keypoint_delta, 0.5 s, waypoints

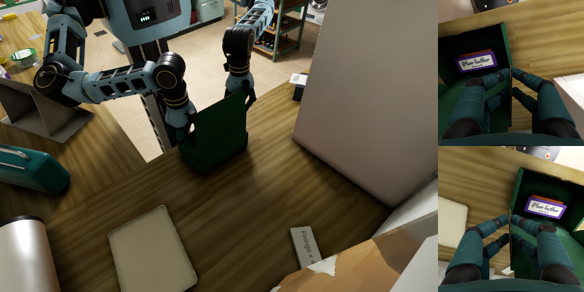R -127 490 453, 2 100 -2, 62 1 78, 0, tips 19 -9 128, 19 5 128, -19 6 128, -19 -7 128. L 39 491 584, 2 100 -2, 90 -1 44, 0, tips 18 7 129, 19 -7 129, -19 -7 129, -19 7 129. Base. Camera 656, -5 76 65, 100 6 0

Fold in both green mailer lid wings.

R512500511495500506505499494t500509496i500486492m500484491r500516491 L487500491494500505504499493t500488494i500517490m500518490r500483491 B500500500
